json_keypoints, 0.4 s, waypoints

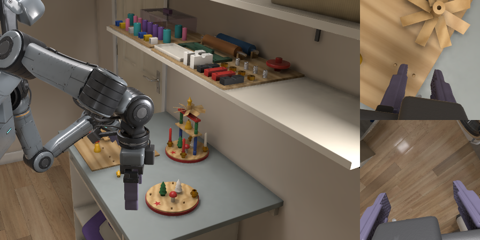R 540 -374 503, 0 0 -100, 0 -100 0, 94. L 363 619 122, 24 27 -93, 76 -65 1, 37. Base. Camera 617 -1176 1043, 3 91 -41, 100 -1 4
{"right": {"points": [540.3, -374.4, 622.9, 540.3, -317.4, 503.0, 540.3, -431.4, 502.9]}, "left": {"points": [334.7, 586.5, 234.1, 385.0, 600.5, 122.4, 342.0, 637.4, 122.1]}, "base": [0.0, 0.0, 0.000]}

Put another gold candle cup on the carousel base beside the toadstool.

{"right": {"points": [540.4, -374.2, 623.0, 540.5, -317.2, 503.0, 540.4, -431.2, 503.0]}, "left": {"points": [235.9, 687.9, 228.7, 278.1, 713.5, 115.7, 225.6, 734.4, 115.0]}, "base": [0.4, 0.0, 0.000]}
